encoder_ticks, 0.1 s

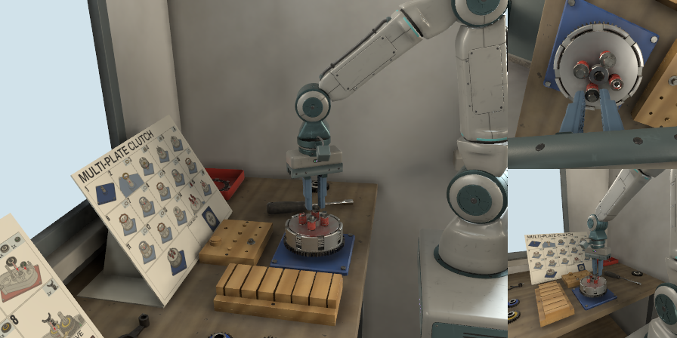R joints 20 1 27 128 -1 52 -108, 398 43 930, 0 0 -100, 89 45 0, 18. Torso joints 413. Base. Camera 230 1056 1402, 27 -90 -35, -96 -26 -6
2273,2060,2360,3500,2039,2636,814,18,413,0,0,2048

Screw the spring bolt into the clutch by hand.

2273,2056,2358,3504,2043,2629,480,18,413,0,0,2048
